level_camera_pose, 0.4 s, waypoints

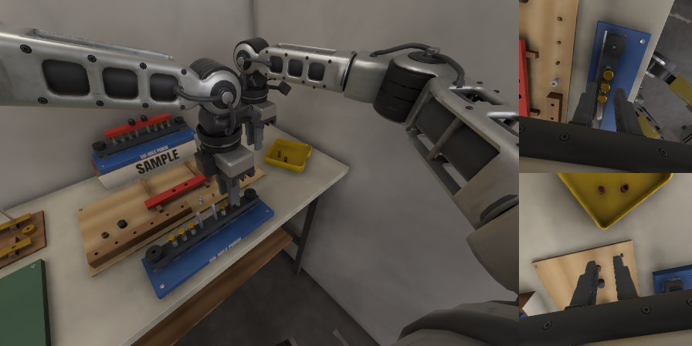R -14 307 467, 0 100 0, 65 0 -76, 22. L -62 304 279, 0 100 0, 65 0 -76, 24. Base. Camera 386, 0 67 75, 100 0 0
R497577367500600500565500424022 L485576320500600500565500424024 B500500500

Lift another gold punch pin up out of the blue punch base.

L484581320500600500565500424024
